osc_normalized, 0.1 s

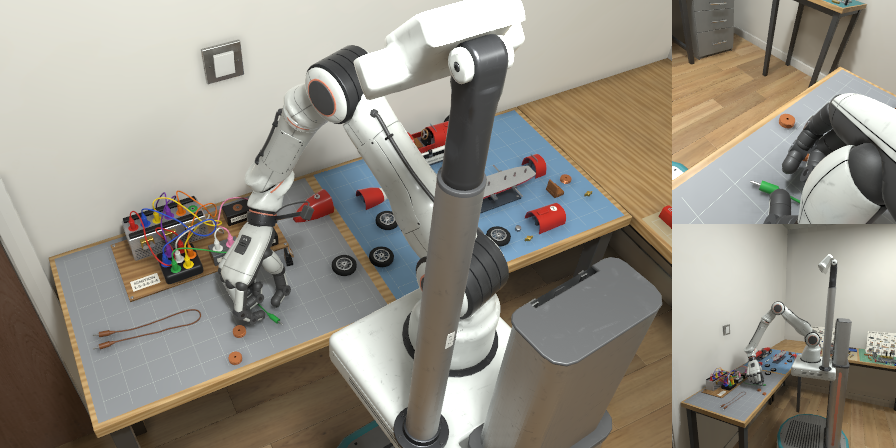R 400 199 19, -37 -9 -93, -25 97 0, 10, tips 25 44 154, 25 89 157, 9 62 105, -14 57 94, -30 55 84. Base. Camera -462 567 1269, 58 -36 -73, -54 -84 -1

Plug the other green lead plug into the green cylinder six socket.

[-0.003, -0.003, -0.037, -0.007, -0.009, 0.007, 0.86, 0.000, 0.000, 0.000, 0.000, 0.000, 0.000, 0.000, 0.000, 0.000, 0.000, 0.000, 0.000, 0.000, 0.000, 0.000, 0.000, 0.000, 0.000]
